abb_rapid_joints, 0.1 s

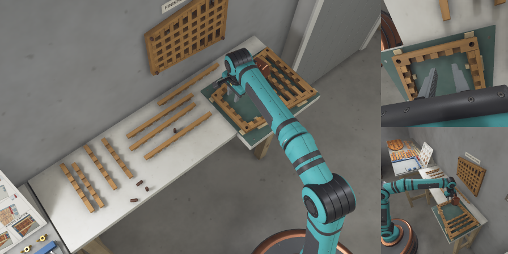R joints 21 13 85 0 82 76, 744 -261 95, 0 0 -100, 99 -12 0, 31. Camera 268 433 1419, 33 -32 -89, -70 -71 -1
MoveAbsJ [20.8,12.9,84.6,-0.1,81.9,76.2], vmax, fine, tool0;
g_MoveTo 31.0;

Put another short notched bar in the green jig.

MoveAbsJ [15.2,12.6,85.0,0.2,81.9,81.7], vmax, fine, tool0;
